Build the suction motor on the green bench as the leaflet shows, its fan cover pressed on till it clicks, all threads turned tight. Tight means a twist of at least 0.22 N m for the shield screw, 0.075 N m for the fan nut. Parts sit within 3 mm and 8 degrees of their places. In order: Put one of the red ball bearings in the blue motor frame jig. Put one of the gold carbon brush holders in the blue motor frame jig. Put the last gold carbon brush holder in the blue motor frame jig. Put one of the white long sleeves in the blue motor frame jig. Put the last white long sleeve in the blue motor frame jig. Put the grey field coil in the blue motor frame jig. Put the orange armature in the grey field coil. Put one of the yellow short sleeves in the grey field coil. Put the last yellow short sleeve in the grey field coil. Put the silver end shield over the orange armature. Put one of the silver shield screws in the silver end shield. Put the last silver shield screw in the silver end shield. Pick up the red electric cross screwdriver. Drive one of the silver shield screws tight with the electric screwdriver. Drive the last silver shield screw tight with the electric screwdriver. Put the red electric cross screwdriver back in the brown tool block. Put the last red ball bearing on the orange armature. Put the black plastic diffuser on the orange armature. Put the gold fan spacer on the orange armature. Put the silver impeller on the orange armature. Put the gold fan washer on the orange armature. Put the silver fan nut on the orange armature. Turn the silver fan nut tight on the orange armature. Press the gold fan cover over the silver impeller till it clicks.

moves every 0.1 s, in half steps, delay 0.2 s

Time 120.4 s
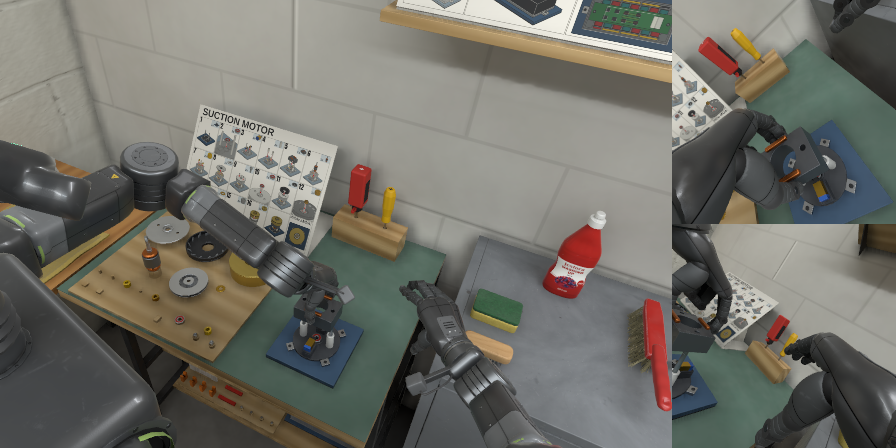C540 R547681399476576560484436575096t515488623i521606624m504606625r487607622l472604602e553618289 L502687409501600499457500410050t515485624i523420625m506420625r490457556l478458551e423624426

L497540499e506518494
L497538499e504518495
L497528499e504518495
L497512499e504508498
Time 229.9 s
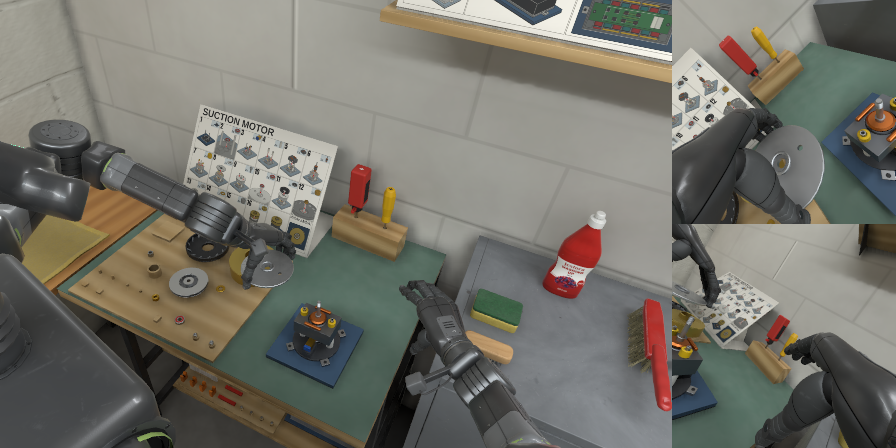C540 R546681399476576560484436575096t515488623i521606624m504606625r487607622l472604602e553618289 L476682428506600498436502423096t512514621i522392621m503392622r487397620l471394601e381622436

L564480446500494500500
L565480448500494500500
L563482449500494500500e586492478
L562488450502496499500e581492473
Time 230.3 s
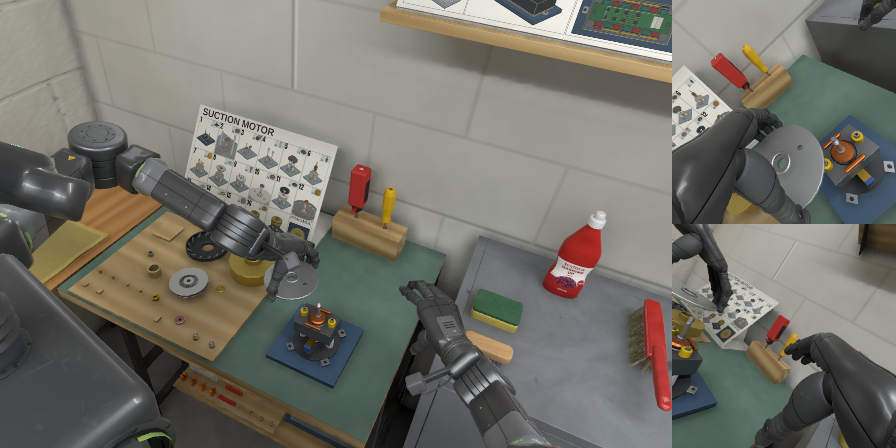C540 R546681399476576560484436575096t515488623i521606624m504606625r487607622l472604602e553618289 L490678417507600499440503420096t512514621i522392621m503392622r487397620l471394601e399620435

L554496457501496497500e570500473
L533508473
L510520490
L497516499
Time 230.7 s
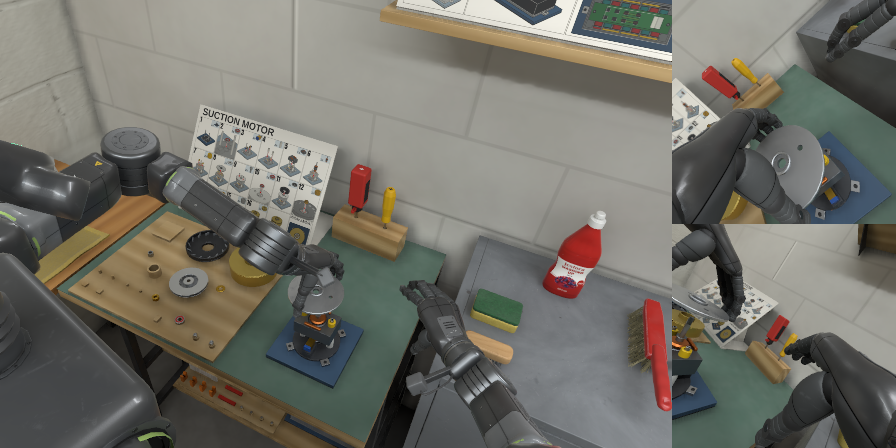C540 R547681399476576560484436575096t515488623i521606624m504606625r487607622l472604602e553618289 L502677408508600499443504418096t512514621i522392621m503392622r487397620l471394601e415620430

L496506500500500500500
hold
hold
hold
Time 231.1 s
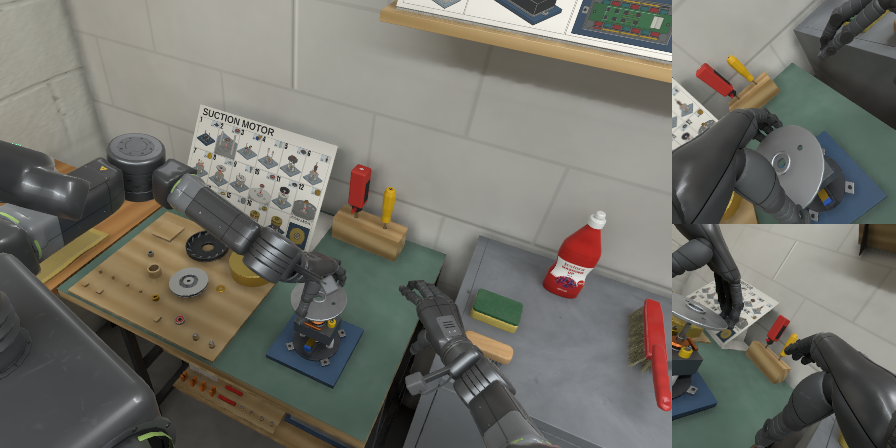C540 R546681399476576560484436575096t515488623i521606624m504606625r487607622l472604602e553618289 L503680408508600499443504418096t512514621i522392621m503392622r487397620l471394601e417622429

hold
hold
L494498501
L492498502
hold
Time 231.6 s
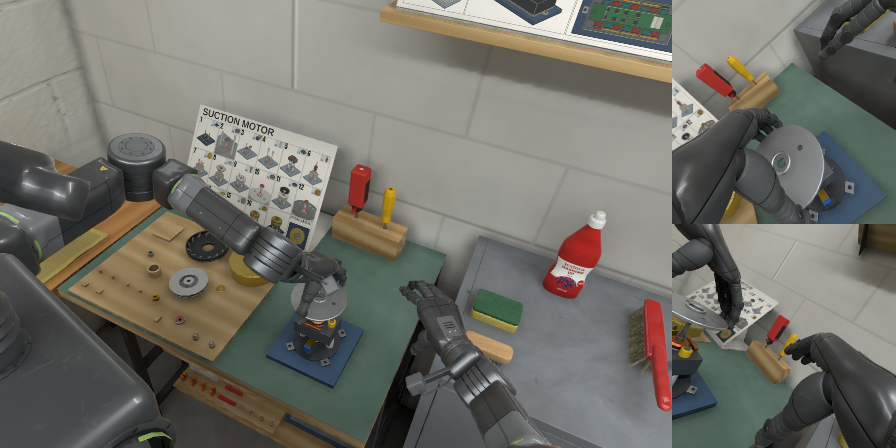C540 R547681399476576560484436575096t515488623i521606624m504606625r487607622l472604602e553618289 L503680408507600499443504418096t512514621i522392621m503392622r487397620l471394601e417622429

hold
hold
L500500500
L503506501
L501518502
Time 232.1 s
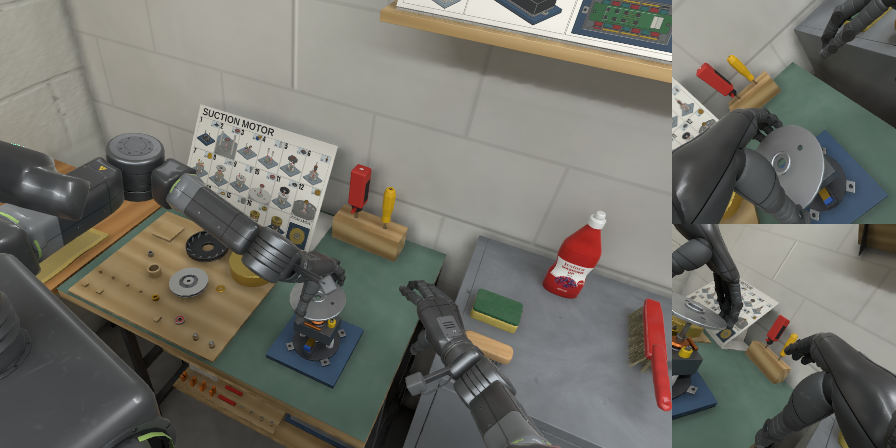C540 R546681399476576560484436575096t515488623i521606624m504606625r487607622l472604602e553618289 L502680408508600499443504418096t512514621i522392621m503392622r487397620l471394601e417622429

L500526500
L497534499
L497534499
L496528500e504512498
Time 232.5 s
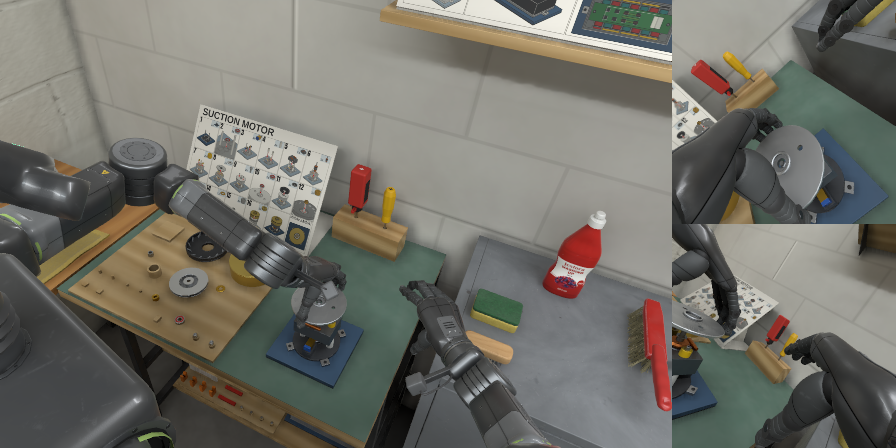C540 R547681399476576560484436575096t515488623i521606624m504606625r487607622l472604602e553618289 L503684408507600499443504418096t512514621i522392621m503392622r487397620l471394601e417624429

L497520499
L497508499
L497502499
hold
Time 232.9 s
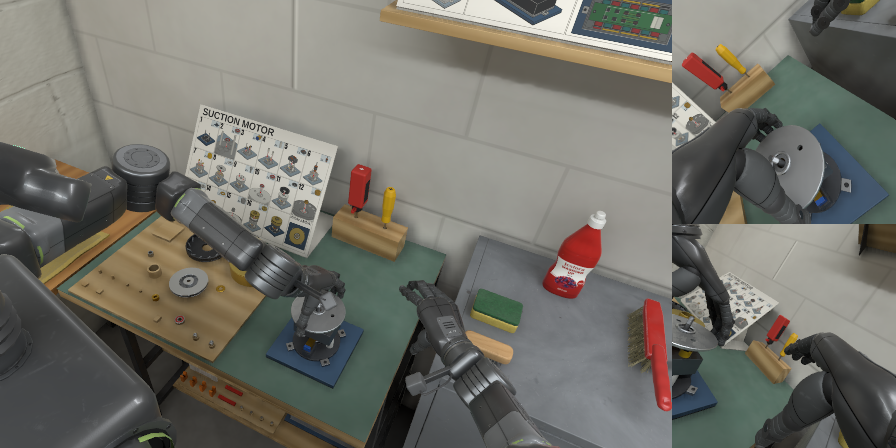C540 R546681399476576560484436575096t515488623i521606624m504606625r487607622l472604602e553619289 L503690408507600499443504418096t512514621i522392621m503392622r487397620l471394601e418627428

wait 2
L497502499
L497506499
L497508499
L497506499
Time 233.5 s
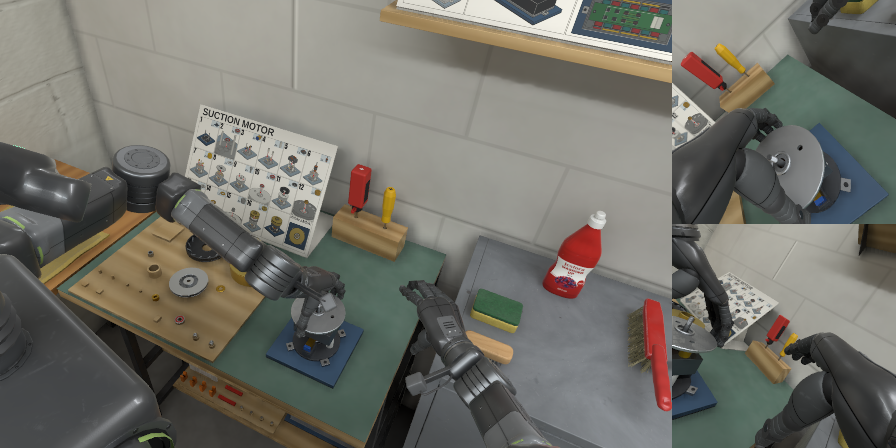C540 R547681399476576560484436575096t515488623i521606624m504606625r487607622l472604602e553618289 L503691408508600499443504418096t512514621i522392621m503392622r487397620l471394601e418628428

hold
hold
hold
hold
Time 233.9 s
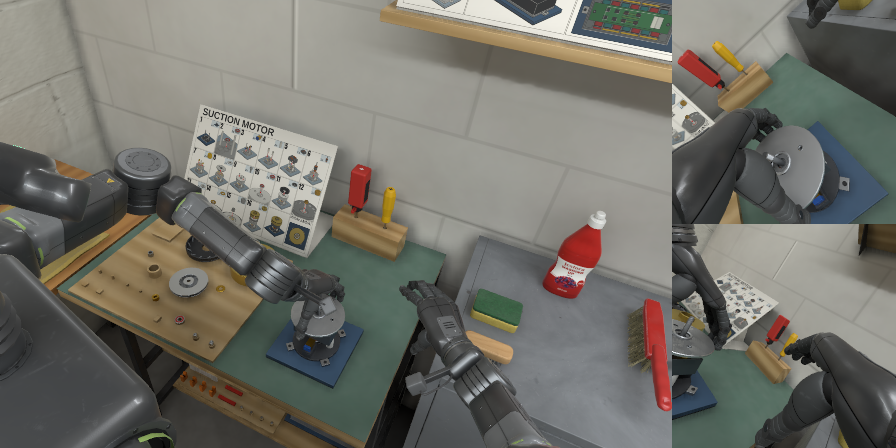C540 R547681399476576560484436575096t515488623i521606624m504606625r487607622l472604602e553618289 L503693408507600499443504418096t512514621i522392621m503392622r487397620l471394601e418629428

hold
L498498501t500499500m500501500r500502500l500499500
Lt499500500i500500501m500500501r500500501
Lt500501499i500499499m500499499r500499500
Li500498499m500498499r500499500l500499499
hold
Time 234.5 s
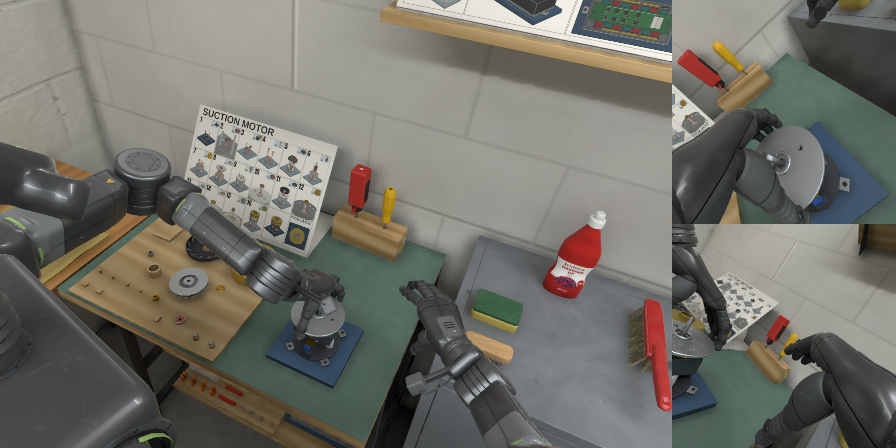C540 R546681399476576560484436575096t515488623i521606624m504606625r487607622l472604602e553618289 L503693408508600499443504418096t512515621i522392621m503392622r486397620l471394601e418629428

Li500501500m500499500
Li500502501m500501500
Li500504502m500501500
L497492499
L497484499
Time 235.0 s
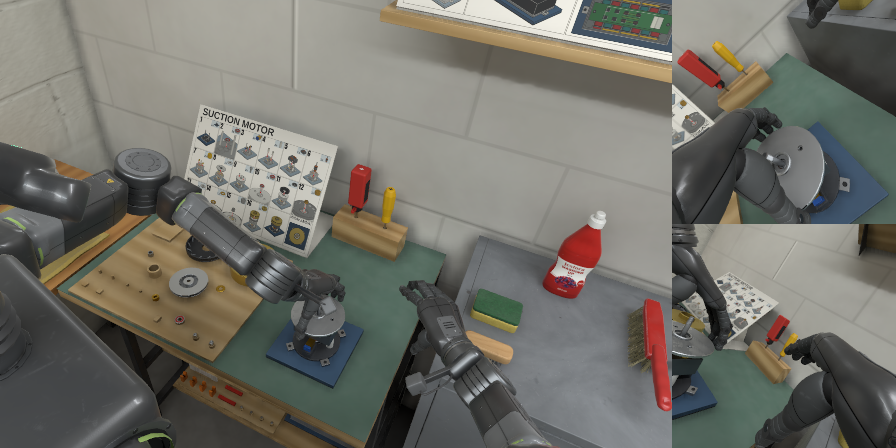C540 R547681399476576560484436575096t515488623i521606624m504606625r487607622l472604602e553618289 L503693408508600499443504418096t512516620i522392620m503390621r486396620l471393600e418629428

L497472499i500502501
L496464500
L496466500t501504499i500497500m500498500r501497500l500497498
L497474499t502504498i499494498m501496500r501493500l500494496
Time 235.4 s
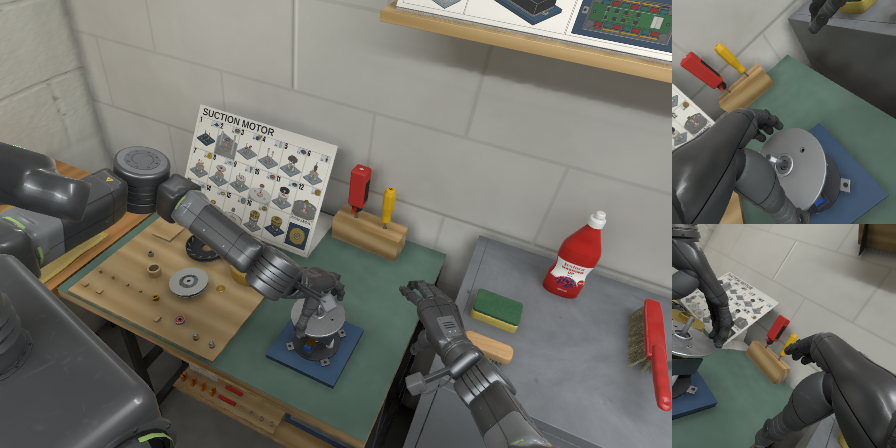C540 R546681399476576560484436575096t515488623i521606624m504606625r487607622l472604602e553618289 L503690408508600499443504418096t512516620i522395622m503391621r486396620l471393600e418628428

Lt502504498i499493497m501495499r501489497
L497494499t502502499i499494497m501496499r500491496l501497498
hold
hold
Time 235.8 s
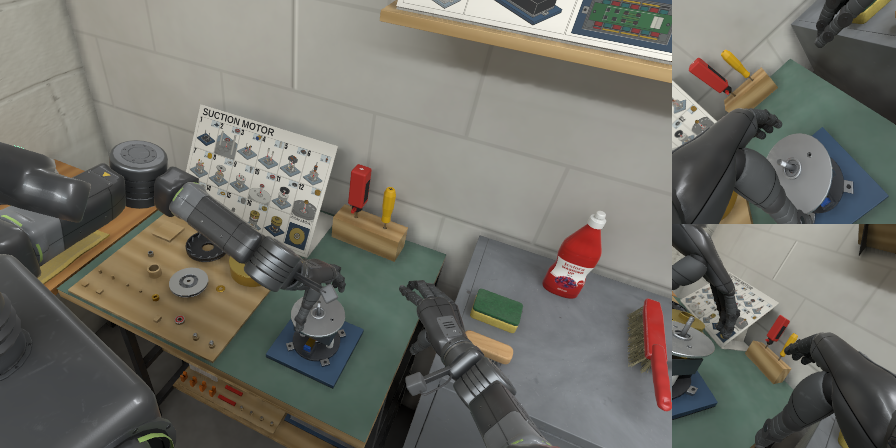C540 R546681399476576560484436575096t515488623i521606624m504606625r487607622l472604602e553618289 L503685408508600499443504418096t514519618i521390621m504388621r487389620l471388597e417625429

Li500499500m500499500
Lm500500501
Lt500499502i498502502m500519502r500509503l500501501
Lt500495503i496506503m500549491r500536501l501521510
Lt500492504i495508504m501562469r502570475l505556505
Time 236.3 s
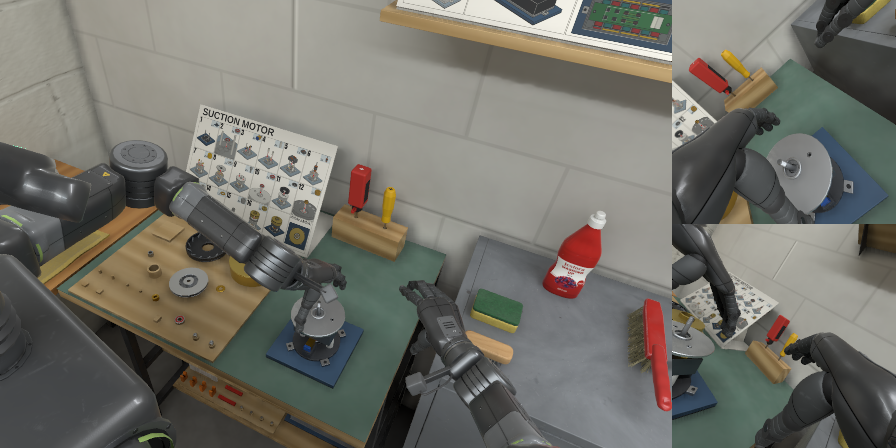C540 R546681399476576560484436575096t515488623i521606624m504606625r487607622l472604602e553618289 L503685408507600499443504418096t515521618i521385619m504385620r487384616l472387596e417625429

Lt500492503i496507503m502548456r503564456l507570477
Lt500495502m502523465r503535452l505549454
Lr502509475
Lm500502494r500501493l501502484
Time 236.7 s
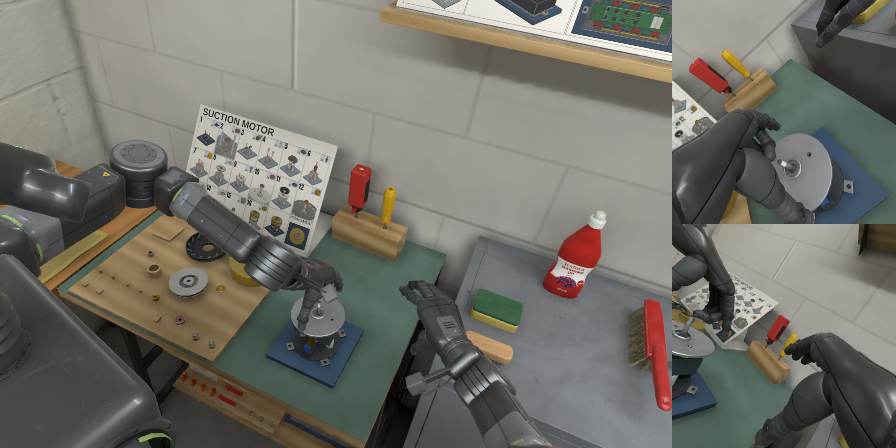C540 R546681399476576560484436575096t515488623i521606624m504606625r487607622l472604602e553618289 L503685408507600499443504418078t515514622i516392623m505449593r489452596l476443601e417625429

Lr500500495l501500495
hold
Lr500499497
L497494499t500490502i500510502r500500499
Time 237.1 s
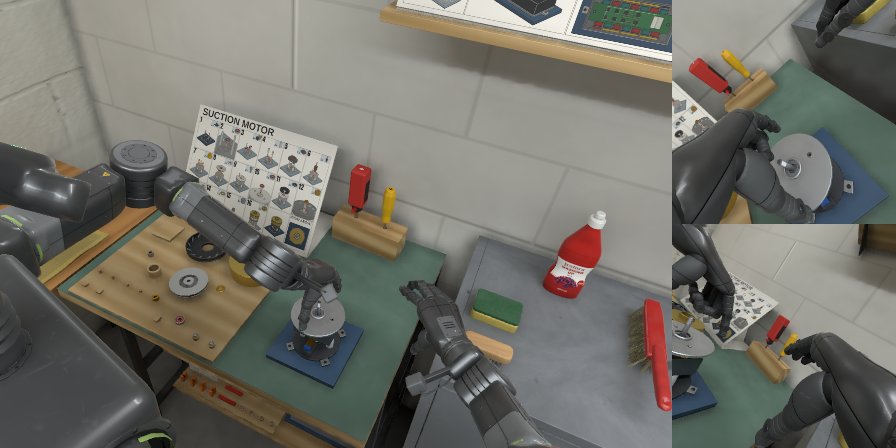C540 R546681399476576560484436575096t515488623i521606624m504606625r487607622l472604602e553618289 L503685408507600499443504418072t515512623i515394624m506456575r490460570l479462562e417625429

L497484499t500484502i500516502e502488499
L493470499t500483501i500516501e498480501
L481454499t500488500i500512500e489470506
L461454496502498504500t500489500i500512500
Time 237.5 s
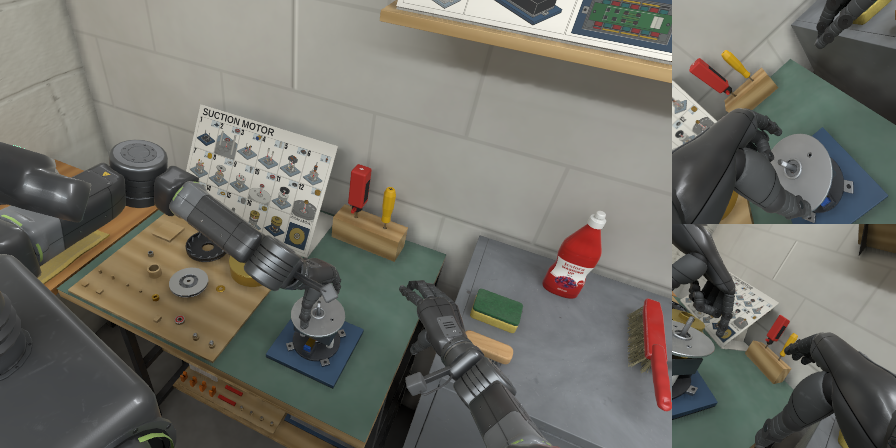C540 R547681399476576560484436575096t515488623i521606624m504606625r487607622l472604602e553618289 L503684408507600499443504418059t515504624i515404625m506456575r490460566l479461560e417625429

L434474493508496510500t500487500i500512500
L414500488513496516500t500486500i500512500
L400516489517496518500i500512500
L395522487515496519500t500491500i500512500e477494508
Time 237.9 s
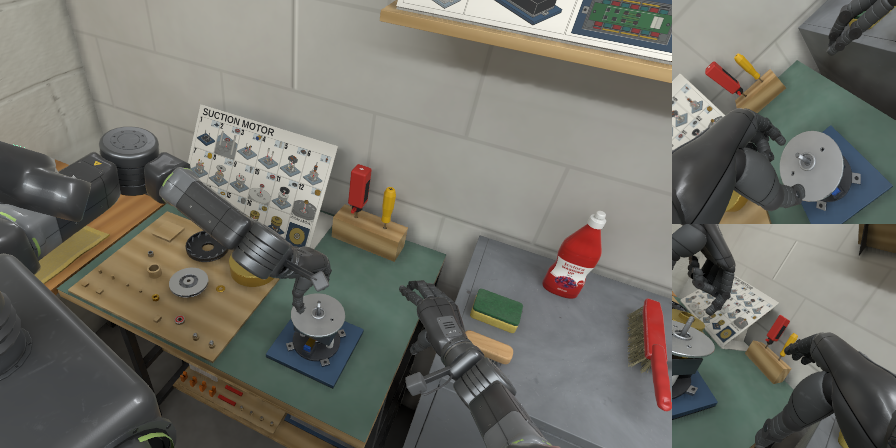C540 R546681399476576560484436575096t515488623i521606624m504606625r487607622l472604602e553618289 L496677407505600501444504417034t515487624i515420625m506456575r490460566l479461560e414619430

L391524489515496519500t500492500i500505500e475494509
L390524487515496519500t500496500i500506500
L391524489515496519500t500498499i500506499m500500499r500500499l500500499e484502504
L395528487515496519500t500501500i500501500e502476499
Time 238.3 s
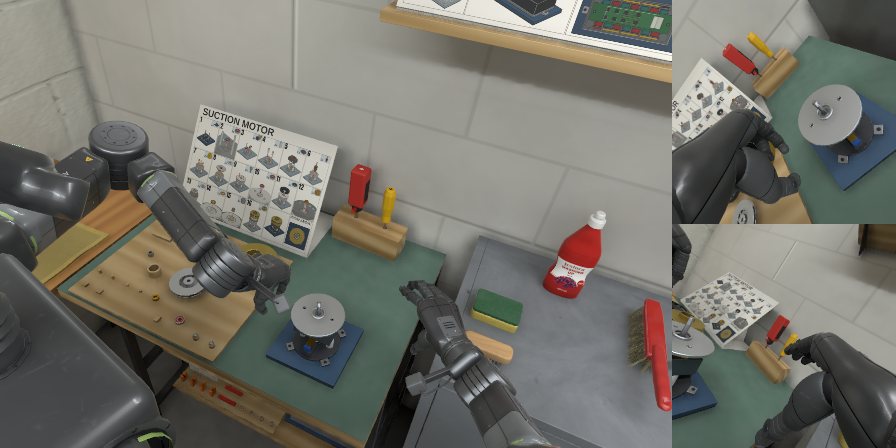C540 R546681399476576560484436575096t515488623i521606624m504606625r487607622l472604602e553618289 L476681406493599512445506416015t515475624i515433626m506456574r490460566l479461560e409618432

L400540489515494519500t500499500i500501500m501500500r500499500l500499500e521466493
L415552490514494517500t500495499i500504499m500500499r500500499l500499500e527496492
L440566494509496511500t500498500i500501500m500500501r500500501l500500501e518534495
L464568497t500498500i500502500r500501500e510546497
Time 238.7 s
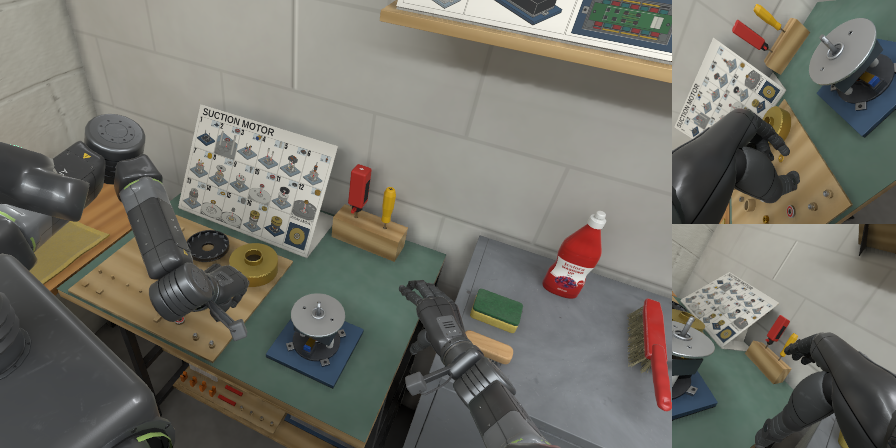C540 R546681399476576560484436575096t515488623i521606624m504606625r487607622l472604602e553618289 L454687404481596522447509416013t515474624i515436625m506456574r490460566l479461559e408615432

L483554498501500502500t500502501i500498501m500500501r500500501e504538500
L492534498t500499500e505526497
L497516499
Lt500499500
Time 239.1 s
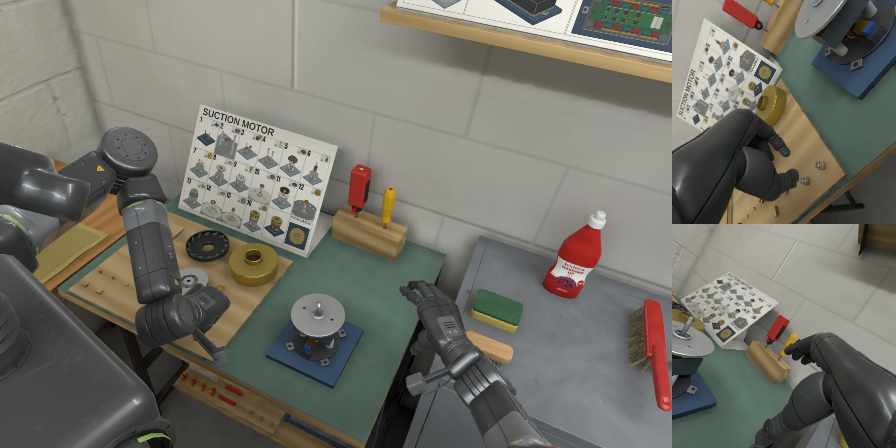C540 R547681399476576560484436575096t515488623i521606624m504606625r487607622l472604602e553618289 L446699403476594525448509415009t515471624i516438625m506456574r490460566l479461560e410622431

hold
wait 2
L497508499
L499520498
L499534498
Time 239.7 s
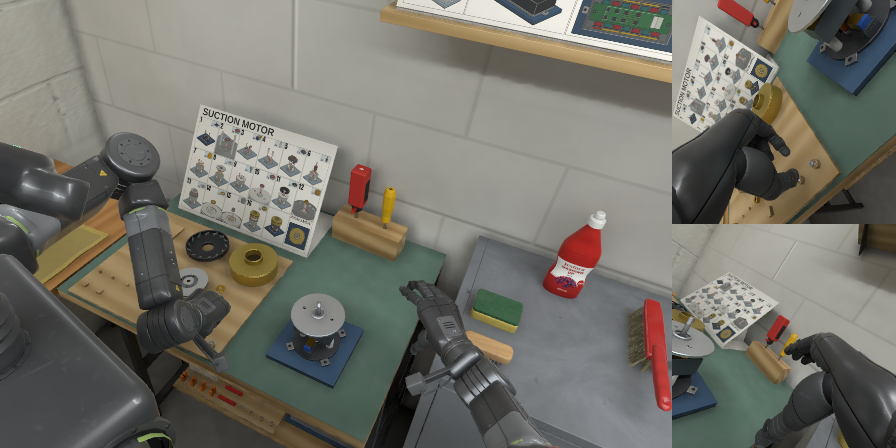C540 R546681399476576560484436575096t515488623i521606624m504606625r487607622l472604602e553618289 L446701403475594525448509415009t515470624i516437626m506456574r490460566l479461560e411624431

L500540500
L500536500
L497526499
L497514499e505504497
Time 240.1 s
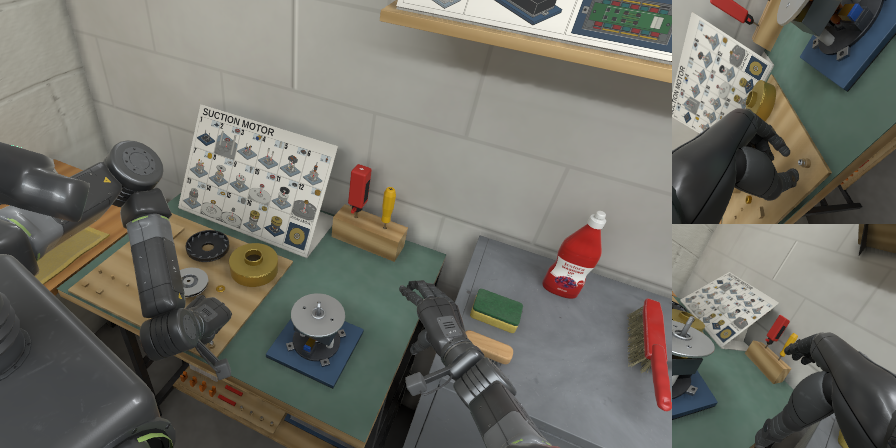C540 R547681399476576560484436575096t515488623i521606624m504606625r487607622l472604602e553618289 L446708403475594525448509415009t515470624i516437626m506456574r490460566l479461560e412628430

hold
hold
hold
hold
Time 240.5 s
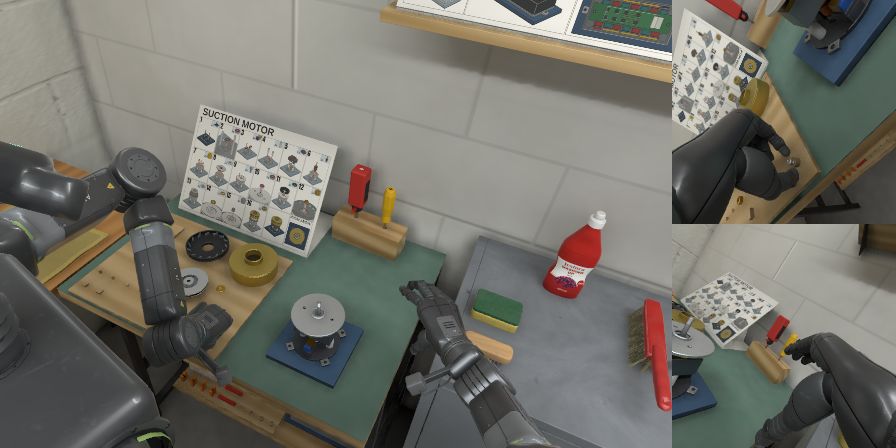C540 R546681399476576560484436575096t515488623i521606624m504606625r487607622l472604602e553618289 L446711403475594525448509415009t515470624i516437626m506456574r490460566l479461560e413630430

Lt500497500i500504500
Lt500495500i500506500
Li500507500
Lt500495500i501507500
Lt500496500i501507499
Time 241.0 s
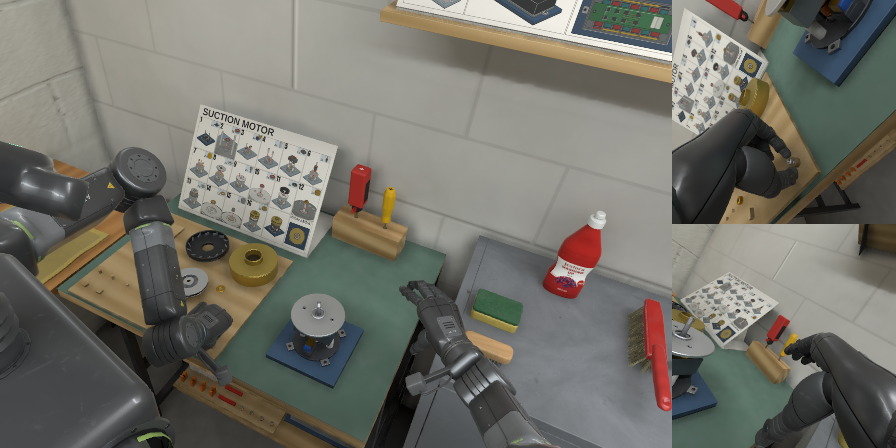C540 R546681399476576560484436575096t515488623i521606624m504606625r487607622l472604602e553618289 L446711403475594525448509415004t515467624i516441626m506456574r490460566l479461560e413630430

Lt500495500i501503499
Lt500497499i501506498m500500499r500500499l500500499
L497500499t500495498i501508498m500500497r500500497l501500497
Lt501495498
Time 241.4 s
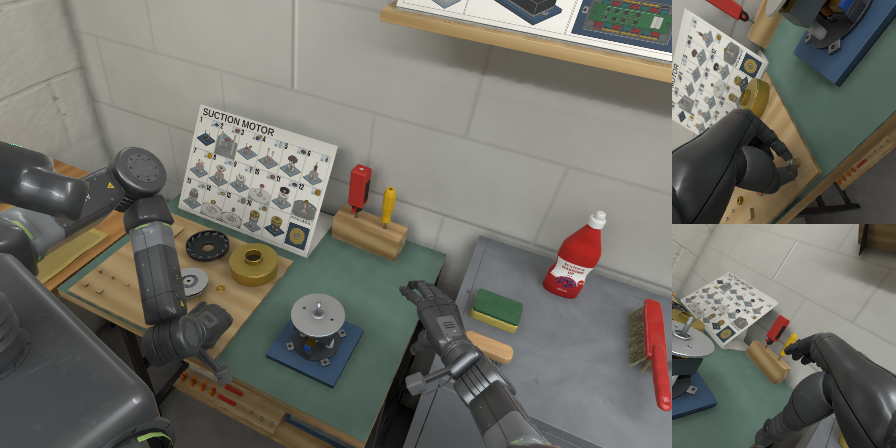C540 R546681399476576560484436575096t515488623i521606624m504606625r487607622l472604602e553618289 L446711403475594525448509415000t515465625i516444626m506456574r490460566l479461560e413630430

Lt501494498i501509497m500500497r500500497
Lm500500497r500500497l500500497
hold
Lm500500497r500499497l500499498
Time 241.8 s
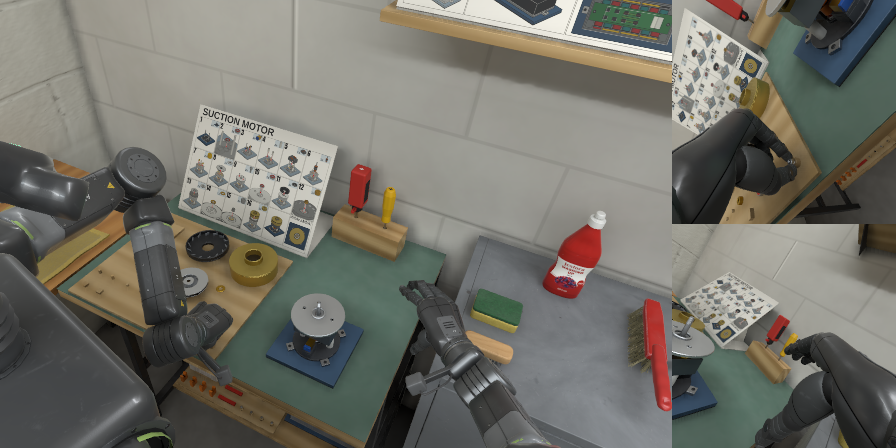C540 R546681399476576560484436575096t515488623i521606624m504606625r487607622l472604602e553618289 L446711403475594525448509415000t515464624i516445626m506456571r490460563l479461557e413630430

hold
L497496499
L498494501
L498490501m500500499r499499499l500499499
